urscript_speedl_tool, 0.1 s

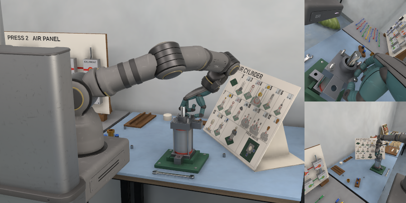R 121 467 1422, -7 99 -15, -90 0 43, 8, tips 16 24 90, 15 54 92, 6 37 58. Base. Camera 1414, -1 27 96, 100 2 0

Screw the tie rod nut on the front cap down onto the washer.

speedl(in_tool([0.000, 0.000, 0.000, 0.00, 0.00, 0.00]), a=5)
rq_move(230)
set_thumb([0.000, 0.000, 0.000])
set_index([0.000, 0.000, 0.000])
set_middle([0.000, 0.000, 0.000])
set_base([0.000, 0.000, 0.00])
